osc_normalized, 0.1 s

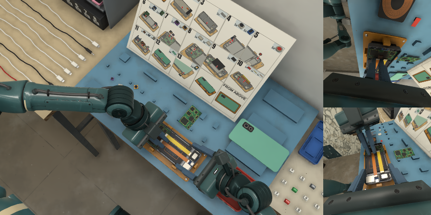R 430 75 42, 1 84 -55, 100 0 2, 64. L 419 161 40, 11 -51 -85, 99 0 13, 9. Base. Camera 259 39 861, 27 21 -94, 63 -78 1

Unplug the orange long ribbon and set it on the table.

[0.000, 0.000, 0.000, 0.000, 0.000, 0.000, -0.16, 0.000, 0.000, 0.000, 0.000, 0.006, 0.003, 0.78, 0.000, 0.000, 0.000]
